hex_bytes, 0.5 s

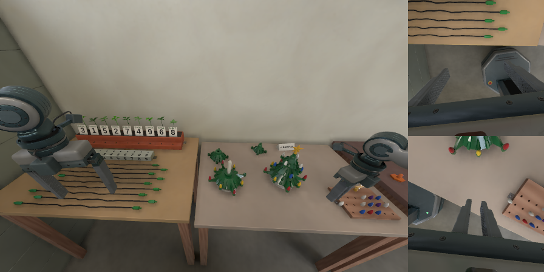R 515 506 303, -1 100 0, 95 1 30, 22. L -343 362 236, 0 100 0, 99 0 12, 128. Base. Camera 1377, 0 58 82, 100 0 0

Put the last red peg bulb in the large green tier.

636D828DB8077F7ABDD4A802804800800800800000800800800
